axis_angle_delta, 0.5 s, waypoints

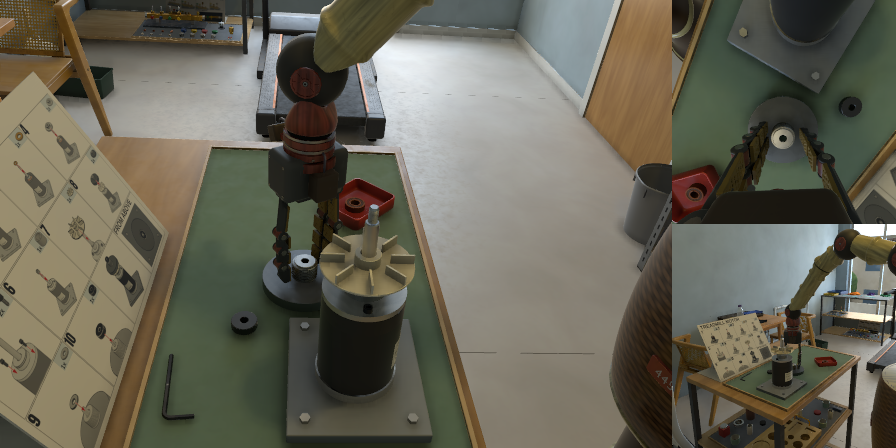R 614 -278 51, 0 0 -100, 96 29 0, 50. Base. Camera 790 340 568, -27 -77 -57, -95 29 6

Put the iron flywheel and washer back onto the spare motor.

position: 0.0 0.0 0.0; rotation: 0.84 0.50 -0.21 0.1; gripper: 1.0
base: 0.0 0.0 0.0
